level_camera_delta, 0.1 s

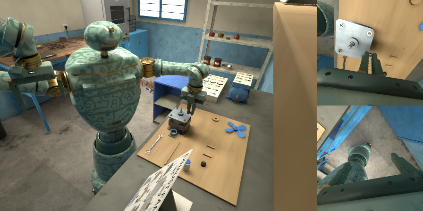R -392 317 497, 0 100 0, -86 0 -51, 110. L 176 485 672, 0 100 -1, 89 -1 -46, 9. Base. Camera 633, 2 56 83, 100 -3 0

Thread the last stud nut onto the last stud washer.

R500500500500500500500 L509499534501460501498 B500500500
